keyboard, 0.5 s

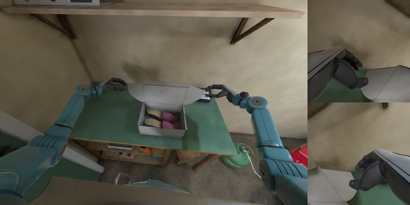R 329 420 463, -86 42 30, 29 -9 95, 34, tips 15 22 125, 21 71 126, 4 71 125. L -193 419 519, 90 41 12, 9 9 -99, 35, tips 15 -22 124, 21 -71 126, 4 -72 125. Base. Head 6 48. Camera 1476, 0 74 67, 100 0 0

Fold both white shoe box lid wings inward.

R> a28 f14 w6 e3 x13 thumb 0 7 -1 index 0 -5 0 middle 0 -4 0 L> d30 f14 q3 x13 thumb 0 -4 -1 index 0 4 -1 middle 0 1 0
